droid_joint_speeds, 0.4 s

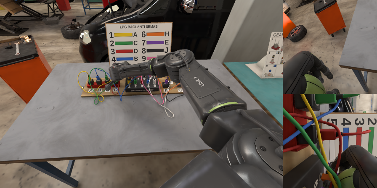R joints 86 28 -112 65 32 -69 49, 675 -343 887, 5 -72 -69, 100 -2 9, 1, tips 12 36 124, 16 60 126, 7 44 66, -10 42 58, -22 41 54. L joints 81 93 -67 127 78 -69 50, 401 364 1036, 3 -16 -99, -98 -18 0, 11, tips 15 -28 124, 15 -66 125, 6 -43 75, -10 -40 66, -22 -39 59. Torso joints 405. Base. Head -33 45. Camera 91 -42 1376, 59 -38 -71, -54 -84 0

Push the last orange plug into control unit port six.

[0.03, 0.02, -0.03, 0.02, 0.04, 0.07, -0.22, 0.84, 0.000, -0.026, 0.005, -0.004, 0.022, 0.003, -0.002, 0.001, 0.008, 0.000, -0.001, 0.006, -0.001, 0.000, 0.004, 0.00, 0.00, 0.00, 0.00, 0.00, 0.00, 0.00, 0.88, 0.000, 0.000, 0.000, 0.000, 0.000, 0.000, 0.000, 0.000, 0.000, 0.000, 0.000, 0.000, 0.000, 0.000, 0.000, 0.000, 0.000, 0.000, 0.000, 0.00, 0.00]
